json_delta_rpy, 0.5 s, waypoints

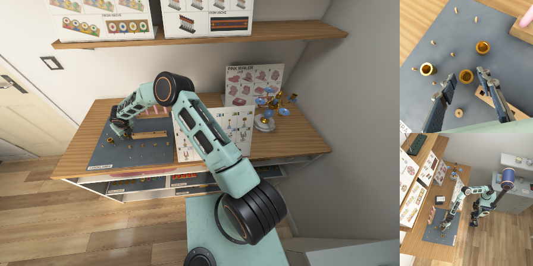R 544 527 47, 33 34 -88, 71 -70 0, 51. Base. Head -7 53. Camera -6 126 716, 60 -7 -80, -11 -99 0

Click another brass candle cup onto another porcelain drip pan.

{"arm": {"position": {"x": 0.2, "y": 0.0, "z": 0.5}, "grip": 0.14}}
